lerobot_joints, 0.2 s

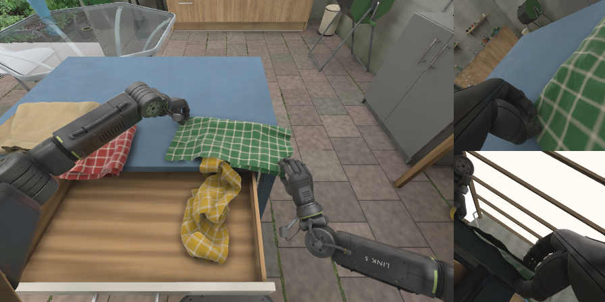R joints 16 57 -68 116 -92 -58 129, 460 -160 786, 90 28 -33, 31 10 94, 27, tips 13 20 104, 18 60 105, 3 61 105, -10 58 102, -23 59 92. L joints 64 38 -66 84 52 -52 24, 654 150 804, 13 -5 -99, -92 37 -14, 9, tips 13 -30 104, 18 -52 105, 3 -51 105, -10 -46 102, -23 -48 91. Torso joints 597. Base. Head 0 50. Camera 130 0 1263, 64 0 -77, 0 -100 0
{"right_j1.pos": 15.9, "right_j2.pos": 57.4, "right_j3.pos": -68.3, "right_j4.pos": 116.3, "right_j5.pos": -92.2, "right_j6.pos": -58.2, "right_j7.pos": 129.5, "right_grip.pos": 34, "right_thumb_x.pos": 13.0, "right_thumb_y.pos": 20.4, "right_thumb_z.pos": 104.2, "right_index_x.pos": 17.5, "right_index_y.pos": 59.5, "right_index_z.pos": 104.9, "right_middle_x.pos": 3.1, "right_middle_y.pos": 60.9, "right_middle_z.pos": 105.2, "right_ring_x.pos": -10.4, "right_ring_y.pos": 57.6, "right_ring_z.pos": 101.9, "right_little_x.pos": -23.5, "right_little_y.pos": 59.0, "right_little_z.pos": 91.6, "left_j1.pos": 63.7, "left_j2.pos": 37.8, "left_j3.pos": -65.9, "left_j4.pos": 84.1, "left_j5.pos": 52.0, "left_j6.pos": -52.3, "left_j7.pos": 24.3, "left_grip.pos": 11, "left_thumb_x.pos": 12.8, "left_thumb_y.pos": -29.6, "left_thumb_z.pos": 103.8, "left_index_x.pos": 17.9, "left_index_y.pos": -51.6, "left_index_z.pos": 104.8, "left_middle_x.pos": 3.3, "left_middle_y.pos": -50.7, "left_middle_z.pos": 105.1, "left_ring_x.pos": -10.3, "left_ring_y.pos": -45.7, "left_ring_z.pos": 102.3, "left_little_x.pos": -23.1, "left_little_y.pos": -47.6, "left_little_z.pos": 91.4, "t1.pos": 597.3, "forward.pos": 0.0, "left.pos": 0.0, "turn_left.pos": 0.0, "pan.pos": 0.0, "tilt.pos": 49.9}

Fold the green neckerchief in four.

{"right_j1.pos": 15.5, "right_j2.pos": 56.7, "right_j3.pos": -68.2, "right_j4.pos": 116.2, "right_j5.pos": -93.1, "right_j6.pos": -59.7, "right_j7.pos": 129.1, "right_grip.pos": 27, "right_thumb_x.pos": 12.8, "right_thumb_y.pos": 23.0, "right_thumb_z.pos": 104.3, "right_index_x.pos": 17.5, "right_index_y.pos": 57.1, "right_index_z.pos": 104.9, "right_middle_x.pos": 3.1, "right_middle_y.pos": 56.9, "right_middle_z.pos": 104.9, "right_ring_x.pos": -10.4, "right_ring_y.pos": 55.7, "right_ring_z.pos": 102.2, "right_little_x.pos": -23.4, "right_little_y.pos": 58.3, "right_little_z.pos": 91.6, "left_j1.pos": 63.7, "left_j2.pos": 37.8, "left_j3.pos": -66.0, "left_j4.pos": 84.0, "left_j5.pos": 52.0, "left_j6.pos": -52.2, "left_j7.pos": 24.2, "left_grip.pos": 14, "left_thumb_x.pos": 12.3, "left_thumb_y.pos": -28.1, "left_thumb_z.pos": 104.3, "left_index_x.pos": 17.9, "left_index_y.pos": -51.7, "left_index_z.pos": 104.9, "left_middle_x.pos": 3.3, "left_middle_y.pos": -50.6, "left_middle_z.pos": 105.1, "left_ring_x.pos": -10.3, "left_ring_y.pos": -45.7, "left_ring_z.pos": 102.3, "left_little_x.pos": -23.1, "left_little_y.pos": -47.5, "left_little_z.pos": 91.4, "t1.pos": 597.3, "forward.pos": 0.1, "left.pos": 0.0, "turn_left.pos": 0.0, "pan.pos": -0.2, "tilt.pos": 49.9}
